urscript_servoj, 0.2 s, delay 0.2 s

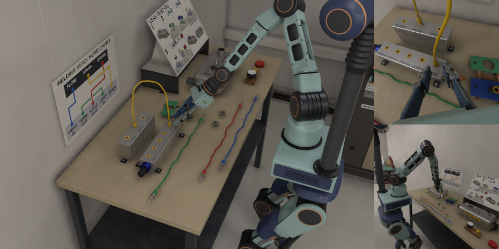R joints 59 41 49 130 -19 -8 -42, 543 -21 96, 59 30 -75, 55 -83 10, 32. Torso joints 369. Base. Camera -36 1266 1204, 30 -72 -63, -92 -39 0
servoj([1.0322, 0.7148, 0.8477, 2.2669, -0.3372, -0.1403, -0.7264])
rq_move(196)
set_torso([0.369])
set_base([0.000, 0.000, 0.0000])

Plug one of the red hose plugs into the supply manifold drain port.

servoj([1.1479, 0.5111, 0.8931, 2.3113, -0.4124, 0.0834, -0.7567])
rq_move(189)
